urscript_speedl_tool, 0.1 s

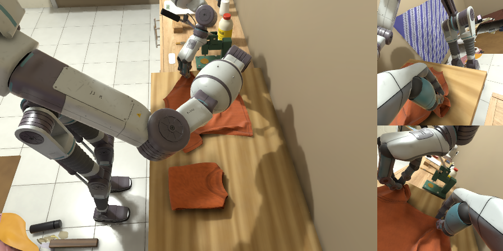R 162 868 900, 0 100 0, 10 0 99, 0, tips 21 53 151, 31 68 154, 6 66 153. L -10 856 955, -3 100 -2, 50 4 86, 0, tips 20 -54 151, 28 -68 154, 6 -67 153. Base. Camera 922, 0 80 60, 100 0 0

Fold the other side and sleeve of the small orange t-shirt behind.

speedl(in_tool([0.000, 0.000, 0.000, 0.00, 0.00, 0.00]), a=5) # right
rq_move(255) # right
set_thumb([0.000, 0.000, 0.000]) # right
set_index([0.000, 0.000, 0.000]) # right
set_middle([0.000, 0.000, 0.000]) # right
speedl(in_tool([-0.006, -0.014, 0.035, 0.00, 0.00, 0.00]), a=5) # left
rq_move(254) # left
set_thumb([0.000, 0.000, 0.000]) # left
set_index([0.000, 0.000, 0.000]) # left
set_middle([0.000, 0.000, 0.000]) # left
set_base([0.000, 0.000, 0.00])
